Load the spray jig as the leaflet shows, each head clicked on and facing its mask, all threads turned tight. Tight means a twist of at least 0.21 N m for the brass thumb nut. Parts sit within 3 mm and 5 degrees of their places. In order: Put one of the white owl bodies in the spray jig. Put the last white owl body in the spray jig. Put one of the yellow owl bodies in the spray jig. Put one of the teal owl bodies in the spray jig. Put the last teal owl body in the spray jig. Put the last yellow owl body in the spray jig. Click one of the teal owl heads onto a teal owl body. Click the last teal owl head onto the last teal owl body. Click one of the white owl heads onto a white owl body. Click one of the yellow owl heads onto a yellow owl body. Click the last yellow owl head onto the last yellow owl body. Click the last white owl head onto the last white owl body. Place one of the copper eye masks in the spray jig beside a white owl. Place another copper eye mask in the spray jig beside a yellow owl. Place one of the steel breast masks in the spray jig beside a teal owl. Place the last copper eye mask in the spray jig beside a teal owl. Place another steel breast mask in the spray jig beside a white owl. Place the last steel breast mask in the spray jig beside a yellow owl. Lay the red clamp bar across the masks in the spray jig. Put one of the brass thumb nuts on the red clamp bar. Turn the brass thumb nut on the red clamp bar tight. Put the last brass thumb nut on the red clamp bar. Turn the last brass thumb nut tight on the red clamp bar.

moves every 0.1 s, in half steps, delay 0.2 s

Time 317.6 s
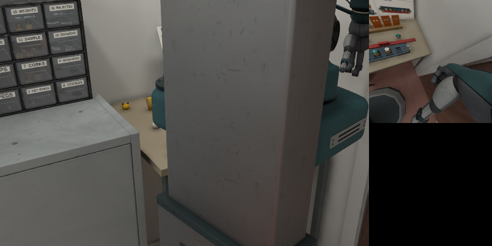C525 R602582507472587458548550572068t515488623i522569599m505572605e569460451

B549504575
R500500500 B546504569
B543503564
B539503557
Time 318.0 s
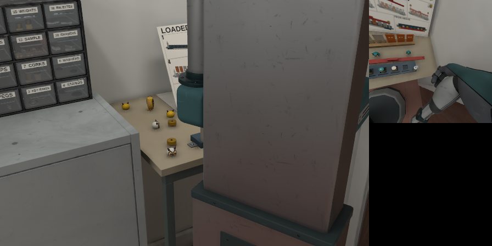C525 R592583535482587453530550581068t515488623i522569599m505572605e573460474

B534502551
B528502543
B524502535
R501500498 B518501527
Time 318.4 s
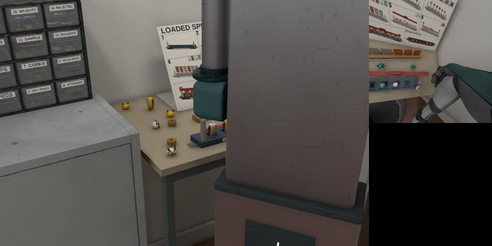C525 R580583556491587451515550585068t515488623i522569599m505572605e573460494

R503500499 B513501518
B507501511
B503501508
B500501513
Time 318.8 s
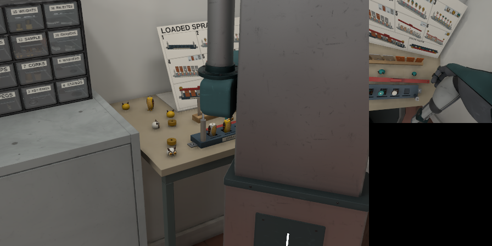C525 R576583562494587450511550586068t515488623i522569599m505572605e572460501

B499501527
B499501541
B500501553
R498500499 B500501563
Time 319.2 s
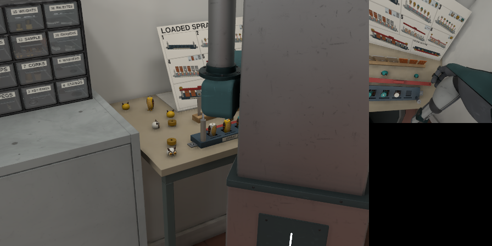C525 R569583563497587450505550586068t515488623i522569599m505572605e569460501

B500501570
B500501575
R498498499 B500501578
B499501578
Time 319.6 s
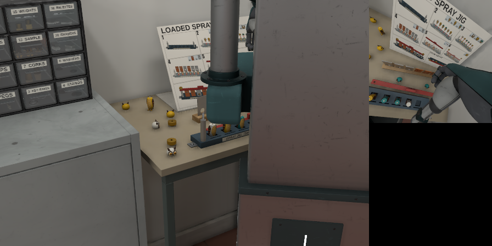C525 R546583562507587450488550586068t515488623i522569599m505572605e558460502

B499501577
B499501572
B499501565
B499501555
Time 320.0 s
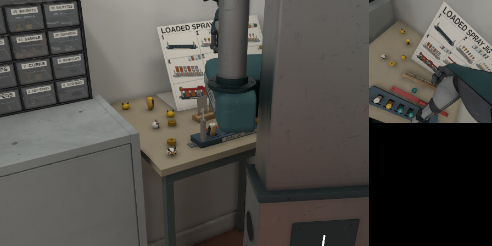C525 R522582556518587453470550581068t515488623i522569599m505572605e547460499

R502500501 B499501544
B499501531
B500501517
R502500501
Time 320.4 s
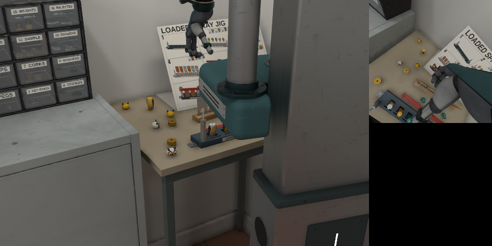C525 R508582549524587456459550576068t515488623i522569599m505572605e540460497

hold
R502500501
hold
hold
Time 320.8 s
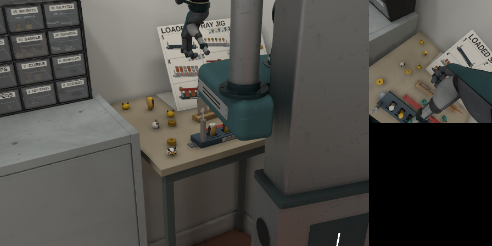C525 R507582549524587456458550576068t515488623i522569599m505572605e540460497

hold
Rt499510501 B500500500
Rt498521503
Rt498528503
Rt500526501
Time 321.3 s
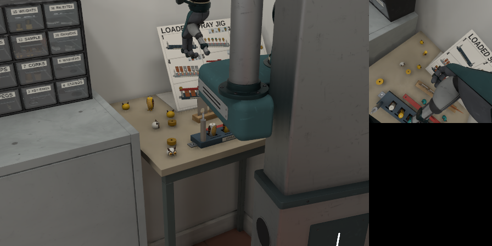C525 R507582549524587456458550576059t514497625i522569599m505572605e540460497

Rt501521499
Rt502514498
Rt501508499
hold
